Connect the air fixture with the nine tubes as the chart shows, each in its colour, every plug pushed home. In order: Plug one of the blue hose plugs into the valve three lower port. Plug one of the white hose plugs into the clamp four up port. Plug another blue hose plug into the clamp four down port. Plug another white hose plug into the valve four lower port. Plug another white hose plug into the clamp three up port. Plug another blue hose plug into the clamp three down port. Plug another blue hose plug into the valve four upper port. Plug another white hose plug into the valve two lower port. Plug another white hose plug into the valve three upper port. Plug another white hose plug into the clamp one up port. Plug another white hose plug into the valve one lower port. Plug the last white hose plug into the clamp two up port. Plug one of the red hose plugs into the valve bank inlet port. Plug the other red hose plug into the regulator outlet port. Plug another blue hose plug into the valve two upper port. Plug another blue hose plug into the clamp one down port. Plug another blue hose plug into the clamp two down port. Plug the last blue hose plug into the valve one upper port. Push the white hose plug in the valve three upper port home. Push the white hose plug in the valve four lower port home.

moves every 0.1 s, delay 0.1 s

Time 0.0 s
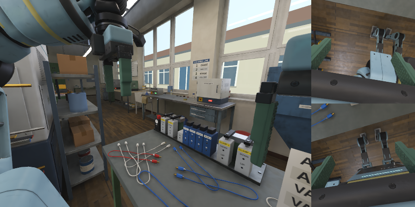C512 R540524267499600501559501419110e577505209 L477508320499600500559501420110e412491304 E553511

hold
R500498500 L500498500
R499492500e499494501 L499492499e499493500
R499484499e498486500 L499485499e498485499
R499478499e497480498 L499479499e499480498
R499474499500500499500e494477497 L499474499501500499500e501478498
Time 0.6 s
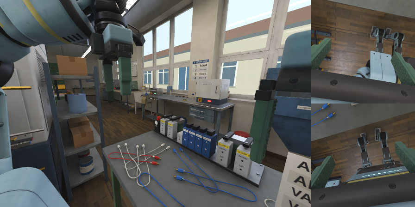C512 R540523268499600501560501420110e578507210 L477507320499600500560500420110e412492303 E553511

R499475500e494476497 L500474500e501478498
R499476500e495477497 L499477500e501478499
R500479500500500500500e497479497 L499479500e500479500
R500480500e498480498 L500480500e499480501
R500479500e498480497 L500479500e499479501
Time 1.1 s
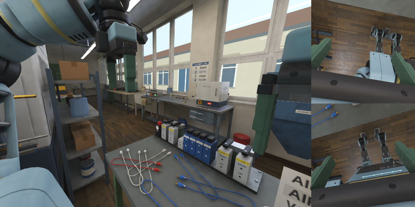C512 R542522269500600501560501420110e577504211 L479506322500600501560501420110e415491304 E553511

R500479500e497479497 L500479500e499478500
R500479500e497479497 L500479500e499478499
R501481500e497481498 L500481500e499478500
R501484500e499484498 L501484500e498478501
R502490501500500501500e501487498 L502490502499500501500e497481503
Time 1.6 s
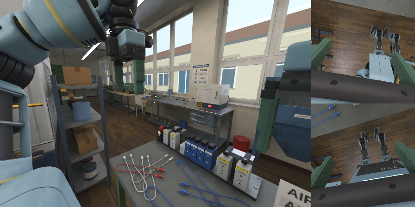C512 R547524273500600501560501420110e580507213 L484508325500600501560501420110e419493308 E553511

R502498502 L503497503e500490504
R502502502
hold
L499498499
R498498499500500500500
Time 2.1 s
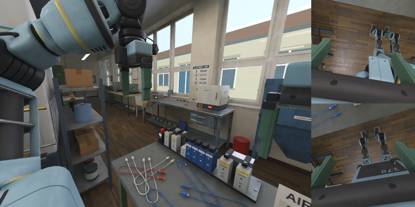C512 R550527275499600501560501420110e582509214 L487511328499600500560501420110e421493311 E553511

hold
R500500500
R499500501
R498500502501501502500
R497501502502502503500
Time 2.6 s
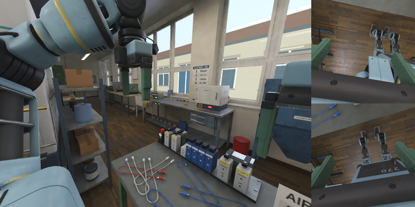C512 R550527275499600501560502420110e582509214 L487511328499600500560501420110e421493311 E553511

R496501503503502503500e503500496
R495501505503502504500e502498495
R494501505504503506500e503498495
R493501506505503507500e505500494
R492501507505504507500e504500494
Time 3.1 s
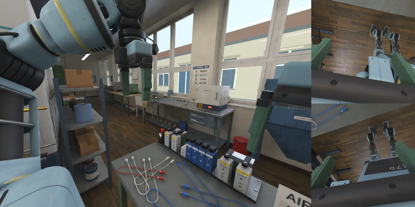C512 R547528278490599508555512417110e584509213 L487511328499600500560501420110e421493311 E553511

R491501508505505509500e504499494
R490500509505505510500e506501492
R489498509506506511500e506500492
R489499510506506512500e507501491
R489497510507507513500e508501490
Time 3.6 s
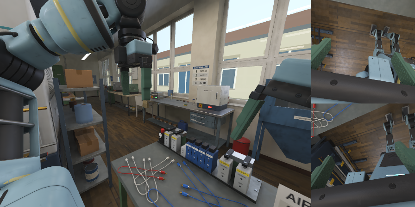C512 R542528282476595518545528415110e586509209 L487511328499600500560501420110e421493311 E553511

R488495511507508515500e508501489
R489494511506509516500e507500489
R490491512506510517500e507501489
R491488513506511518500e507500488
R492488513506512520500e508501488
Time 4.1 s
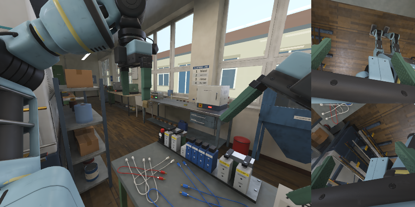C512 R536525289452580537516549414110e590509203 L487511328499600500560501420110e421493311 E553511

R495485513506513521500e509502486
R498484513505513522500e509504487
R501481513505514523500e509504487
R505479513505515523500e509503485
R510478513505515524500e508502484
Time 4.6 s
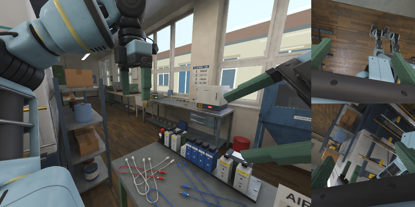C512 R535516296437552558473555421110e595511196 L487511328499600500560501420110e421493311 E553511

R516478513505516526500e508503483
R521478513504517527500e508504483
R527478512504518527500e508505483
R533479510504519527500e507504482
R539481508504519528500e507505482
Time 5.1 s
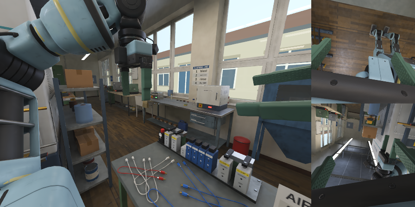C512 R546504303443515581426535442110e599512187 L487511328499600500560501420110e421493311 E553511

R545483505504520529500e507505482
R551488503504521529500
R556492499505521528500
R560497495505522528500e506507482
R563501490505522528500e506508482
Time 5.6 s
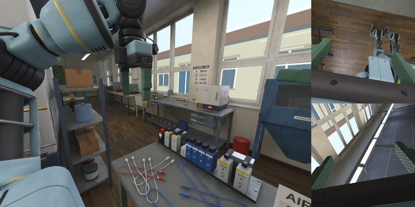C512 R574497304479485597403489477110e602515177 L487511328499600500560501420110e421493311 E553511

R565508485504523527500
R565513480504524527500
R565517475505524527500e503506482
R568522467506525529500e503507481
R573524458508525535500e503509477
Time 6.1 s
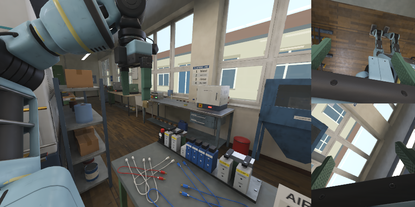C512 R610503293533479592421441515110e605519167 L487511328499600500560501420110e421493311 E553511

R570523452511523541500e503511475
R562524451513520543500e503513475
R551524452514517542500e501512476
R543528454514517540500e500511477
R536530454514517538500
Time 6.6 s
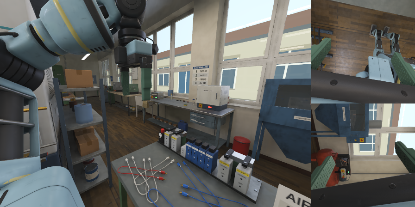C512 R643518267573504569493401514110e606525154 L487511328499600500560501420110e421493311 E553511

R528530455514517536500
R522533457512516535500
R515532459512516533500
R509531461511516530500
R504530464510515528500
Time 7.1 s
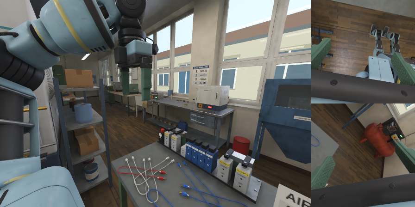C512 R656535243577540550555419481110e605533142 L487511328499600500560501420110e421493311 E553511

R500528467509514527500e495507483
R497525470508513526500
R494522473507512524500
R492521475507512522500
R491518477506511520500
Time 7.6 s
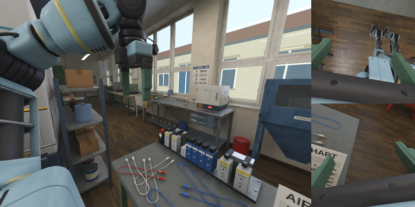C512 R654550226562567541577458453110e603538133 L487512328499600500560501420110e421493311 E553511

R490515480505509518500
R490513483504508516500
R490512485503507514500
R491509488503506513500
R492507489503505511500
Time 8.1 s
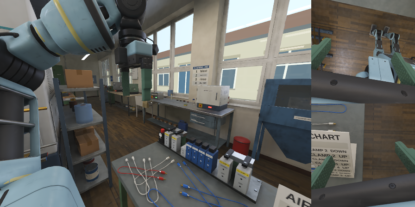C512 R649558216545580539577487438110e601542127 L487512328499600500560501420110e421493311 E553511

R493505491502504508500
R494504493501504506500
R496503496501503505500
R498502498501501503500
hold
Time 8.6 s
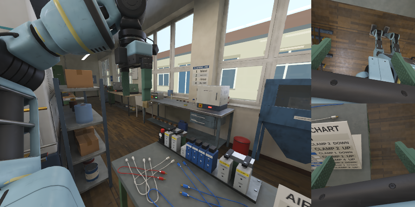C512 R646560212537584539573499432110e599543124 L487512328499600500560501420110e421493311 E553511

hold
hold
E489508
E463525
E430548
E399569
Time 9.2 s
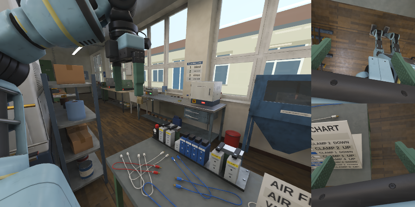C515 R646559224533585542579500439110e607542133 L478510326499600500566501425110e414492304 E548515

E379582
E375586
E386578
E413559
E448535
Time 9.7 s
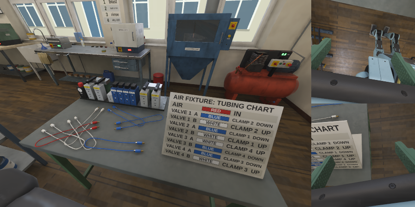C539 R620549312502585553600500497110e642532215 L424500296499600499598501478110e385482241 E512539

hold
hold
hold
hold
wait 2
R499500503498496499500
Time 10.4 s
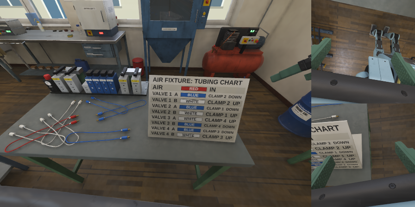C544 R608547328495585553600500510110e643530234 L416499287499600499600501491110e384480227 E505544

R498500508497491498500
R496501515495484496500
R494501520493479495500
R494501522493476495500
R494500522493475495500
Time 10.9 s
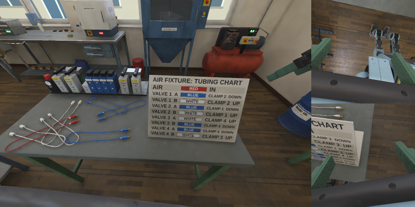C544 R606547334488589544595496532110e639528243 L416499287499600499600501491110e384480227 E505544

R495500521493475494500e480486533
R495501521493476494500
R496500521493476494500
R496500522493475494500
R496501521493476494500
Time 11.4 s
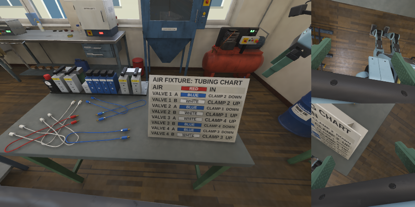C544 R604547345481595523569496572110e628522261 L416498287499600499600501491110e385480227 E505544

R497501519494478494500
R498500514496484495500
R498500509497490497500
R500500504
R501500501500499499500
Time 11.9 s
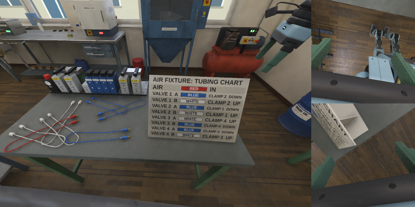C544 R602547354483598506539501592110e611519277 L416498287499600499600501491110e385480226 E505544

hold
hold
hold
L499500500
L497500500501498499500
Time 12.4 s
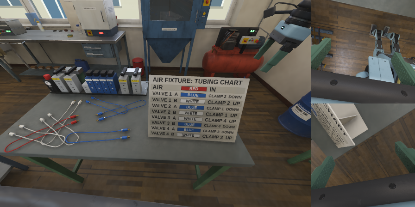C544 R602547354484598506538500592110e610519278 L416498287499600499600501491110e385480227 E505544

R500500500 L494500500502497498500
L490500500502496498500
L487500500503494497500
L484501501504492496500
L481502501505491495500
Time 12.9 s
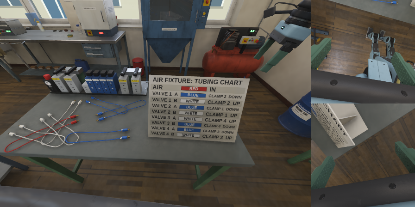C544 R602547354484598506538500592110e610519278 L411498287504600504600496499110e381483225 E505544

L478503501505490494500
L475504501505489493500e486516489
L473505501505488492500
L473507502505487491500
L472510504505487490500
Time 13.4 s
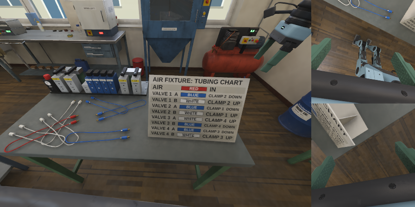C544 R602547354484598506538500592110e610519278 L399500287514598514597484517110e373491219 E505544

L471513506505487490500
L471515507505486489500
L473517509505486488500e483531496
L475519513504487488500e485532499
L478521516503487487500e485534505
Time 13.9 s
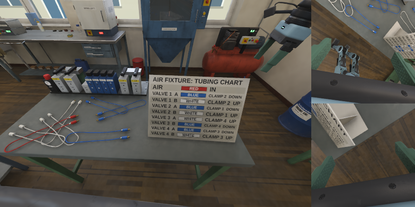C544 R602547354484598506538500592110e610519278 L382509291530590530582460540110e363508216 E505544

L482524520502487486500e485536510
L486527524500488486500e487536515
L491530530498489486500e490536522
L497534536496489487500e493535527
L504538540493490488500e495534533
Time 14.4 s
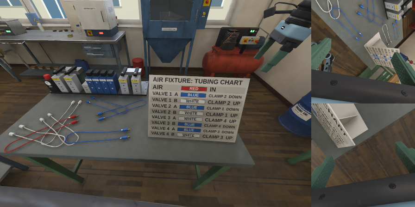C544 R602547354484598506538500592110e610519278 L374523305545580539557440557110e356527223 E505544

L511541541489490489500e499529536
L517544541486491491500e503524537
L521549538483492493500e505522538
L525549536482492495500e507516537
L529551532481492498500e510514536
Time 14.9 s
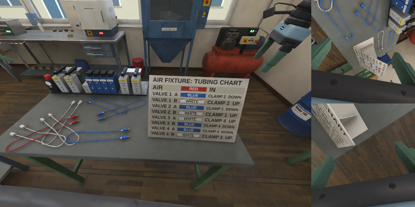C544 R602547355484598507538500592110e610519278 L382549327553580528535449579110e356544244 E505544

L533552530480492501500e513512539
L534548526481493504500e516510539
L533547521482493507500e517507536
L533546518483493509500e518504534
L531541516485493511500e520501534
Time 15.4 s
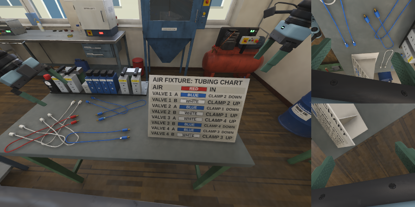C544 R602547354484599506538500592110e610519278 L400575341545589504524484596110e364549264 E505544

L529537513486494512500e522500532
L527533511488494514500e523498530
L524530510491494516500e523496528
L521527509493494517500e523494526
L517523508495494517500e522492522
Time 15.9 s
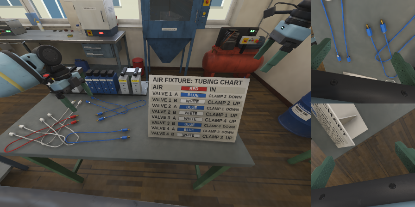C544 R602547354484599506538500592110e610519278 L415594347521597486513511599110e376549282 E505544

L513519507496494517500e523492521
L510516507498495517500e523491519
L508513508500495517500e522491517
L505509508501495517500e521491515
L502506507502496516500e520490514
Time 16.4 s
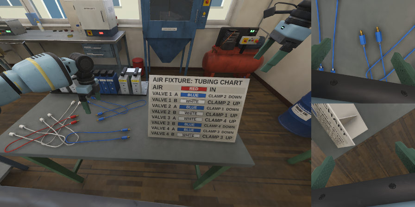C544 R602547354484598506538500592110e610519278 L421604351490598482497518598110e389544293 E505544

L501503508503497515500e519489511
L500502508504496514500e518491510
L498501507504496513500e516493509
L498499507504497512500e515493508
L498497507504498511500e514492506
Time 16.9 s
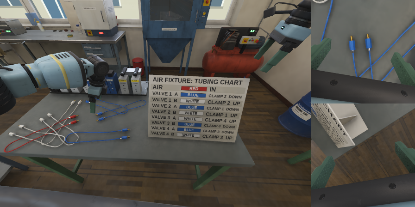C544 R602547354484598506538500592110e610519278 L421605355465593486486509599110e399539299 E505544

L498497506504498509500e512492505
L498497505503499507500
L498498504502499506500
L498497503502499504500
L499499502501500502500
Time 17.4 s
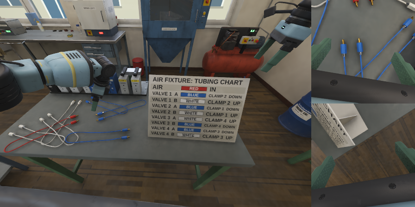C544 R602547354484598506538500592110e610519278 L419603358452587490482501598110e405536301 E505544

L500499501501500501500
hold
hold
L500502500500500500460
L500510500500500500460
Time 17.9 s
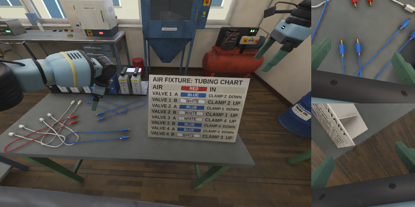C544 R602547354484598506538500592110e610519278 L419603359451587491482500598110e405536302 E505544

L500520500500500500460e503507502
L500530500500500500460e505512503
L500535500500500500461e505518503
L500527500e504514502
L500515500
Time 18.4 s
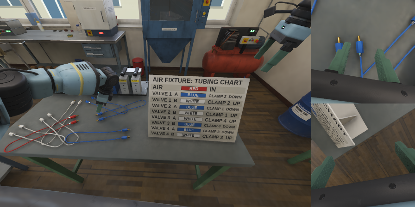C544 R602547354484598506538500592110e610519278 L419617359451587491482500598038e407541303 E505544

L500506500
hold
hold
hold
L497504499
L494509498
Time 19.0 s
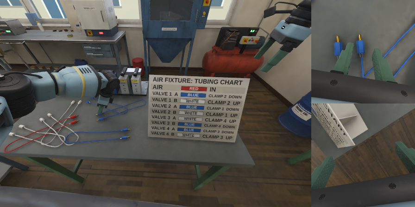C544 R602547354484598506538500592110e610519278 L419620359451587491482500598035e408544303 E505544

L495513498
L497513498
L499511499
L500507500
L500504500
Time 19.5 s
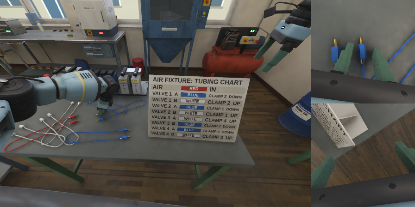C544 R602547354484598506538500592110e610519278 L417625358451587491482500598035e407547303 E505544

hold
hold
L500501500500500500465
hold
hold
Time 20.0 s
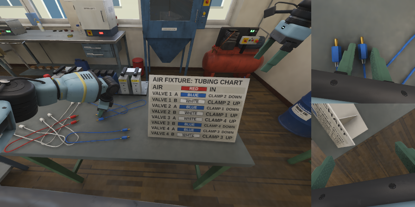C544 R602547354484598506538500592110e610519278 L417626358451587491482500598021e407547303 E505544

hold
hold
hold
L500494501
L500486502500502500500
L499479506500510500500
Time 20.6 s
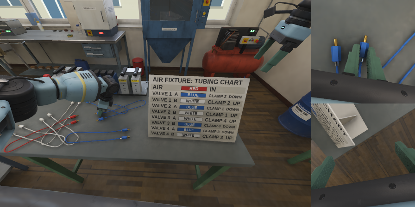C544 R602547354484598506538500592110e610519278 L417624358451587491482500598014e407547303 E505544

L498477510500519500500e492482497
L498477514500525500500
L499479516500528500500
L499480516500529501500
L499480517500529501500
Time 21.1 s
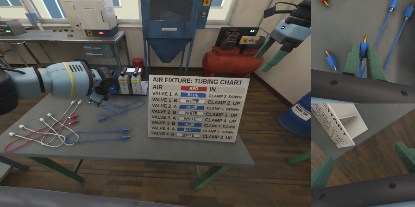C544 R602547354484598506538500592110e610519278 L416613365451587512524500597014e401539300 E505544

L499481517500529500500e486487491
L500483518500529500500e486488490
L500486519500529500500e487492491
L500492520500529500500
L500499521500529500500
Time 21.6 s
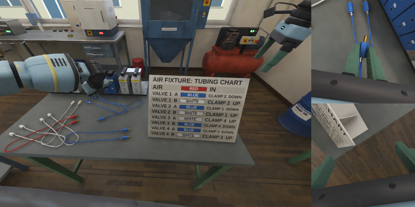C544 R602547354484598506538500592110e610519278 L416604375465587536572500570014e394533296 E505544

L501508520500529500500
L501515518500529500500
L501517516501529500500e493511497
L501518515501528500500e496512499
L502518515500526500500e500514501
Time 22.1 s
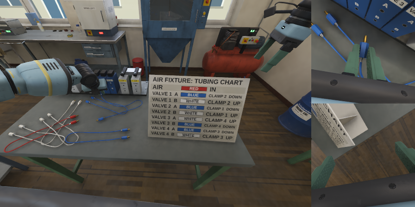C544 R602547354484598506538500592110e610519278 L417610385489587549598500522014e389537293 E505544

L502515516500519500500
L501513515500512500500
L501508512500506500500
L501504508
L501501504
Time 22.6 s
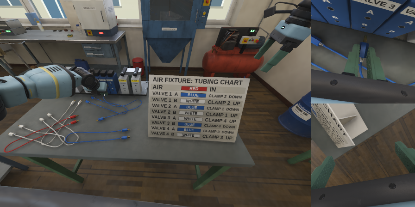C544 R602547354484598506538500592110e610519278 L418617392502587550600500496014e392544296 E505544

hold
hold
hold
L498500500
L496501501500501500500
L496501502501501500500
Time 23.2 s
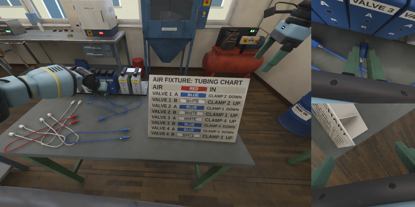C544 R602547354484598506538500592110e610519278 L418617393502587550600500496014e393545296 E505544

L496501503
L497500504
L499500505500501500500
L501500505
L500500505
